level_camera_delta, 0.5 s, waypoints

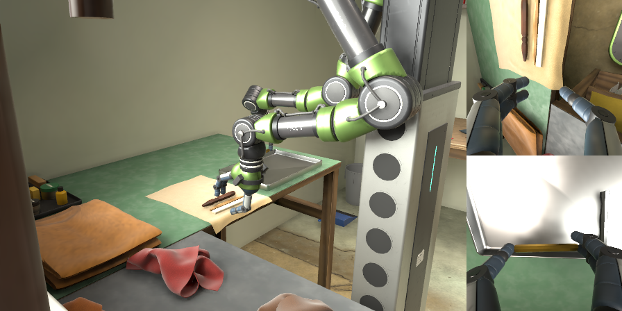R 117 478 1569, 1 100 0, -57 0 -82, 94, tips 0 -57 145, 12 50 147, -12 59 146. L -21 462 1047, -46 77 45, 55 64 -54, 48, tips 0 33 146, 12 -32 147, -12 -32 146. Base. Camera 534, 0 30 95, 100 1 0

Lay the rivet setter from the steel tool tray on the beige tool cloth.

R467500418500498500482t500508501i500498500m500488502 L500500500500500500501t500500500m500500501 B500500500
